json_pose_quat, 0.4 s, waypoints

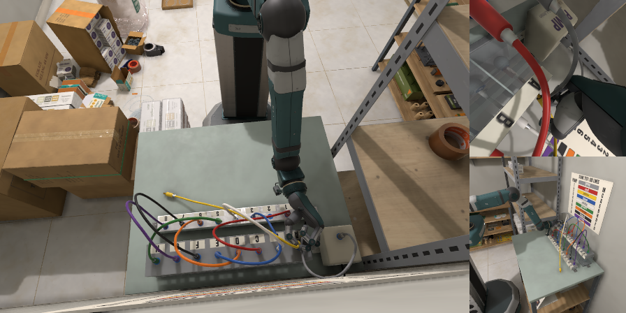R 809 127 143, 91 -42 -3, 42 91 1, 0, tips 17 37 106, 19 54 109, 7 45 62. Base. Camera 884 -10 827, -44 -3 -90, -1 100 -3
{"arm": {"position": [0.809, 0.127, 0.143], "rotation": [0.682, 0.157, 0.699, -0.148], "gripper": 0.000, "thumb": [0.017, 0.037, 0.106], "index": [0.019, 0.054, 0.109], "middle": [0.007, 0.045, 0.062]}, "base": [0.000, 0.000, 0.000]}

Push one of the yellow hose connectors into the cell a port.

{"arm": {"position": [0.807, 0.126, 0.149], "rotation": [0.680, 0.156, 0.700, -0.150], "thumb": [0.019, 0.050, 0.099], "index": [0.022, 0.040, 0.099]}}
